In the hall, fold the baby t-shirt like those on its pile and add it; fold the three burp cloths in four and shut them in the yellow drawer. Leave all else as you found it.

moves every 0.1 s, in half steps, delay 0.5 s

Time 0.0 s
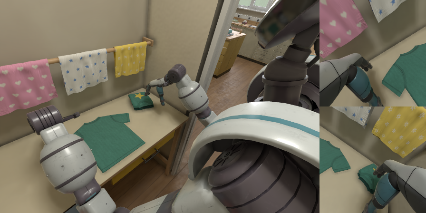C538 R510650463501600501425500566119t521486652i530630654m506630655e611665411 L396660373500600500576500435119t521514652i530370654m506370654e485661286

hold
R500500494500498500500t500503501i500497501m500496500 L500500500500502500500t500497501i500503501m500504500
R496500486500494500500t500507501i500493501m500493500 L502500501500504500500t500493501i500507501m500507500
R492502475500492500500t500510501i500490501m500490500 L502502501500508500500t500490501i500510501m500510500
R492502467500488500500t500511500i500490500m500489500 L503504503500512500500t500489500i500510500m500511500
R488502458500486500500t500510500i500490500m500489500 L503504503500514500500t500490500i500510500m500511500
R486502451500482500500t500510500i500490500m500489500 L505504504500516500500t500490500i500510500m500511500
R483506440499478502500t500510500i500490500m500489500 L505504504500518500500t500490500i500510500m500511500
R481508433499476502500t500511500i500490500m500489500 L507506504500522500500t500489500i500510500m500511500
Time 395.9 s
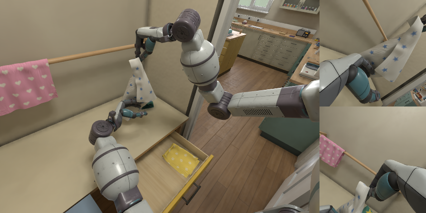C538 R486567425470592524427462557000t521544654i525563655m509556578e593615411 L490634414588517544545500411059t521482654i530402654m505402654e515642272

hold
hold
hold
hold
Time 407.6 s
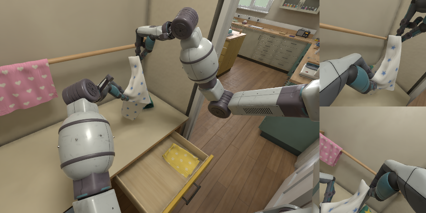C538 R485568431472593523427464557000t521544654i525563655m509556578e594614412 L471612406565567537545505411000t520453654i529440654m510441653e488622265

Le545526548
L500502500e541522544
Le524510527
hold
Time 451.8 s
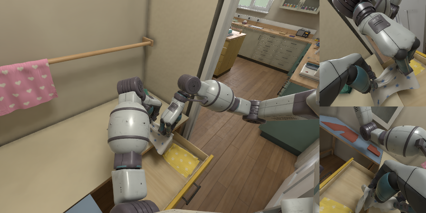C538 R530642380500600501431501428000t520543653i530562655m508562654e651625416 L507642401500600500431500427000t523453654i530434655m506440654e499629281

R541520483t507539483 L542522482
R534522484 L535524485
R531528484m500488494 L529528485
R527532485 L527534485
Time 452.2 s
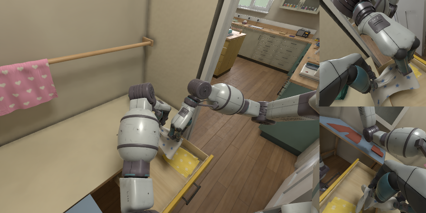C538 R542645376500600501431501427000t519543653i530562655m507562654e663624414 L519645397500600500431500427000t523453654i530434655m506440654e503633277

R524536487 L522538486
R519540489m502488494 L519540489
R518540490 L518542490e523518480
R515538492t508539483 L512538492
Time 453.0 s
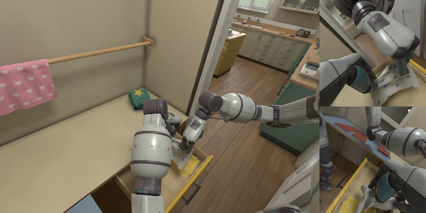C538 R555657370500600501431501427000t518543653i529561654m503561654e678624409 L532658391500600500431500427000t523453654i530434655m506440654e511640268

R503516497 L503518497
R500512497 L500514497
R497510497 L497510497
R497512497 L497512497
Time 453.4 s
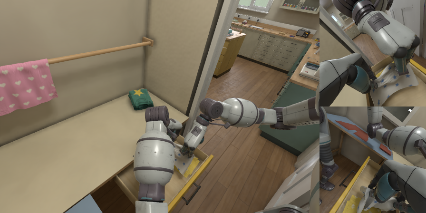C538 R557664368500600500431501427000t518544653i529561654m503561654e681625407 L534666389500600500431500427000t523453654i530434655m506440654e513642265

R496514495 L496514495
R495516494 L495518494
R492518491 L492518494
R491520489 L491520489
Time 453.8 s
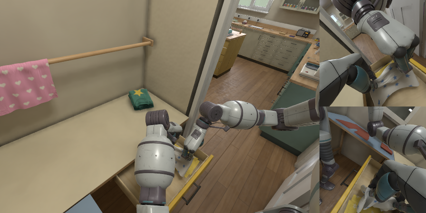C538 R557668368500600501431501427000t518544653i530561654m509562655e681626406 L535669389500600500431500427000t523453654i530434655m506440654e514643264

R489520488 L488520486
R485520486e489518481 L487520485
R483520483 L484520485
R480520480 L480518480
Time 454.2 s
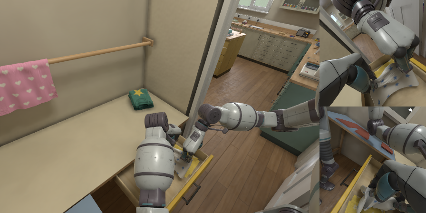C538 R556671367500600500431500427000t518544653i530561654m509562655e680627404 L534673388500600500431500427000t523453654i530434655m506440654e514643262

R478520474 L478520474
R475514474 L475514474
R473506473 L473508473
R475502471 L473502473
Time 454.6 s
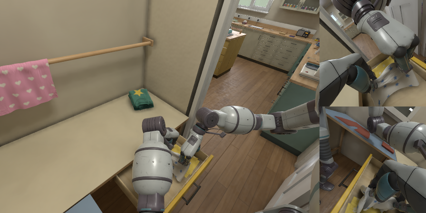C538 R553675364500600500431500427000t518544653i530561654m509562655e678631401 L531677385500600500431500427000t523453654i530434655m506440654e514643258

R474502470 L473500473e495498473
R474502470 L472500471
R472502471 L475502471
R473502473 L472502471
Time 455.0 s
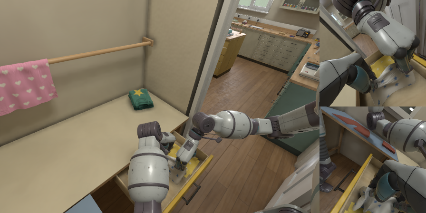C538 R548679359500600500431501427000t518544653i530561654m509562655e672635398 L526680380500600500431500427000t523453654i530434655m506440654e513642252

R473506473 L475506471
R475508471 L473508473
R476508473 L475508474
R486506483 L484504485
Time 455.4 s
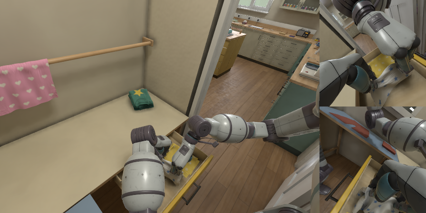C538 R543679353500600500431501427000t518544653i530561654m509562655e666639394 L520680374500600500431500427000t523453654i530434655m506440654e511641247

L495502494
hold
hold
R500500500
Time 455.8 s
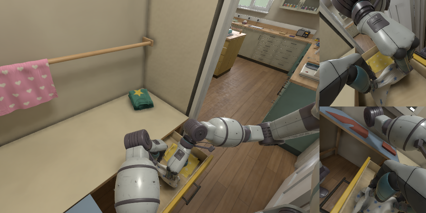C538 R537680347500600500431501427000t518544653i530561654m509562655e660642391 L515682368500600500431500427000t523453654i530434655m506440654e509640241

hold
hold
hold
R500494500 L500494500502500499500
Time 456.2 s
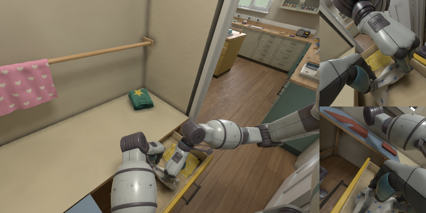C538 R536681346500600501431501427000t518544653i530561654m509562655e659643391 L514682366500600500431500427000t523453654i530434655m506440654e509639240

R500486500 L500488500503500497500
R500480500 L500480500503500497500
R501476502 L500478500505500496500
R501470502e496500501 L498474501506500495500
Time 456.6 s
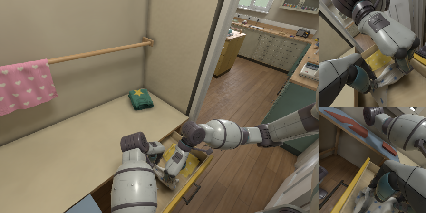C538 R536681346500600501431501427000t518544653i530561654m509562655e659643391 L514682366500600500431500427000t523453654i530434655m506440654e509639240

R503468503 L501472502508500493500
R508468506 L508468506506500492500
R514470517 L515470514506500492500
R524472524 L521474524509500492500
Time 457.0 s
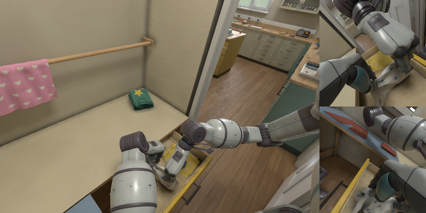C538 R536678346500600501431501427000t518544653i530561654m509562655e658642392 L514679366502600502431502427000t523453654i530434655m506440654e509639239

R529478530 L525480529509500492500
R529484530 L528488529506500492500
R526492530 L527494527508500493500
R526496530 L527500527508500493500
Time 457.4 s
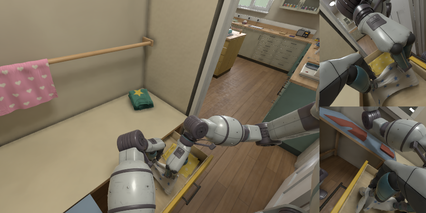C538 R537671347500600501431500427000t518544653i530561654m509562655e659641393 L515673367507600507432509428000t523453654i530434656m506440654e509639239

R528500529 L525502529508500493500e524516519
R528498529 L528500529508500493500
R528500532 L528500529508500493500
R529500530 L528500529508500493500
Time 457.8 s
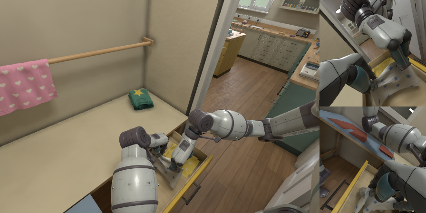C538 R543667353500600501431500427000t518544653i530561654m509562655e665637398 L520669374512598512432517428000t523453654i531434656m506440654e511641243

R530500532 L528502529508500493500
R529500530e535480509 L525502529506498495500
R525500529e532482506 L524502527506498495500
R523500523 L523502523505500496500
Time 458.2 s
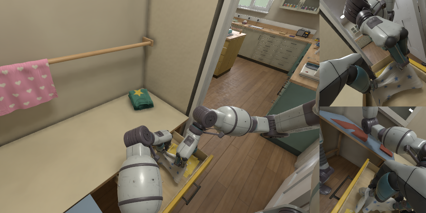C538 R549666359500600501431500427000t518544653i530561654m509562655e672632402 L526669380517597518433524430000t523453654i531434656m506440654e516644247

R518500521 L519502518505500496500
R514500517 L513502515
R511500512 L509502511503500497500
L505500506
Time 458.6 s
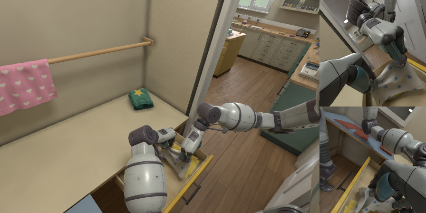C538 R555666365500600500431500427000t519544653i530561654m509562655e680628404 L532669386521595522435531430000t523453654i531434656m506440654e520646251

hold
hold
R500500500
hold
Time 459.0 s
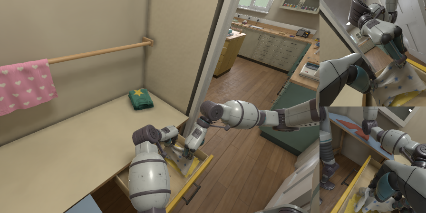C538 R558666370500600500431500427000t519544653i530561654m509562655e683625406 L536670390523594524436534431000t523453654i531434656m506440654e522647253

R503500503 L503500503
R508498506 L507500505
R515498511 L514500509
R522496516 L522500516502500499500
R524496519 L526500520
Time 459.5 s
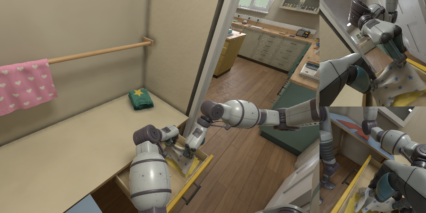C538 R559666370500600501431501427000t519544653i530561654m509562655e684625406 L536670391524594525436535432000t523453654i531434656m506440654e522647253

R526494520 L526500520502500499500
R526494520 L524498519503500497500
R524496519 L524498519
R521496518 L522500516
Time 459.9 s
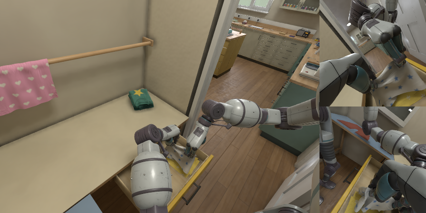C538 R562666372500600501431501427000t519544653i530561654m509562655e687622407 L539670392524594525436535432000t523453654i531434656m506440654e523648255

R517496514 L518500511502500499500
R511500509 L511504506
R501506502 L504510502
R496508498 L497514497
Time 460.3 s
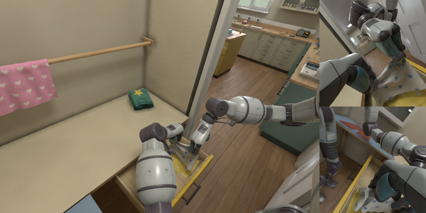C538 R567665376500600501431500427000t519544653i530561654m509562655e693617409 L544670397526593527436537432000t523453654i531434656m506440654e526649258

R493512495 L495520494
R493514492 L493524492
R492516491 L492528491e509506489
R488518489 L488526489
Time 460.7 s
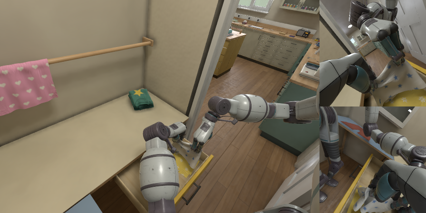C538 R569665378500600500431500427000t519544653i530561654m509562655e695614410 L547671398526593527436538433000t523453654i531434656m506440654e527649259

R484520488 L487524485
R480520483 L480518483
R477520477 L476518479
R475518474 L473516476
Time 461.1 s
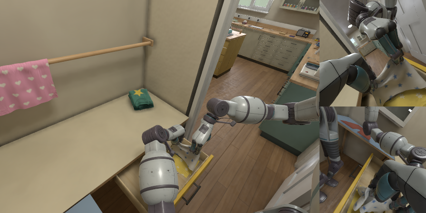C538 R568668377500600500431501427000t519544653i530561654m509562655e694617408 L546675397526593527437538433000t523453654i531434656m506440654e528650257

R475516474e476532479 L473514476
R476516473 L473512476498500501500
R475514474 L476510476497500503500
R473512476 L475508477497500503500
